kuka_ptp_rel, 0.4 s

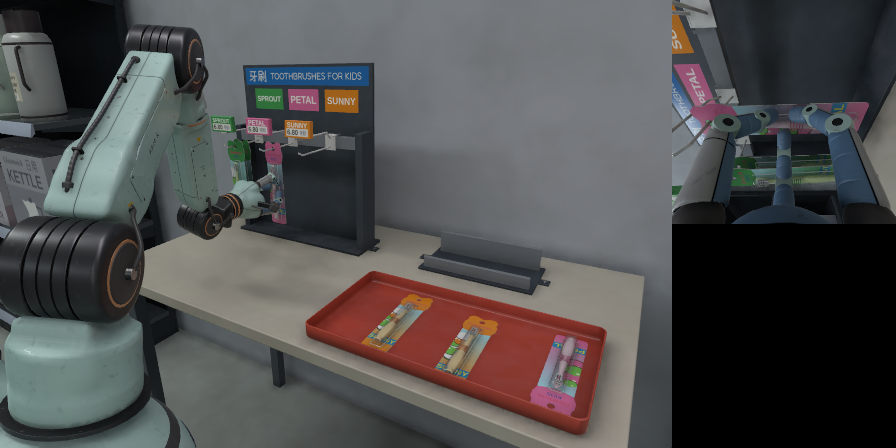R joints -30 37 117 28 -78 -161, 584 235 175, 100 4 1, -1 53 -85, 20, tips 0 -16 146, 14 7 145, -19 11 147. Torso joints 159. Base. Camera -281 -535 493, 78 53 -34, 55 -83 -3

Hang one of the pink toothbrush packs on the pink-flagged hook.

PTP_REL {A1 0.48, A2 0.32, A3 -1.07, A4 -0.40, A5 0.76, A6 -0.16}
GRIP(5.2)
